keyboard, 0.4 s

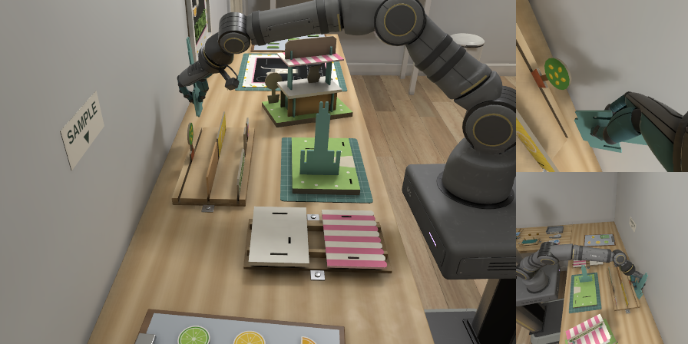R -150 439 992, 3 88 47, -100 3 1, 0, tips 13 33 104, 18 45 105, 3 45 105. Base. Camera 1385, -1 55 84, 100 1 0

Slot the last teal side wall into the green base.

> d51 r1 s11 i3 q15 l2
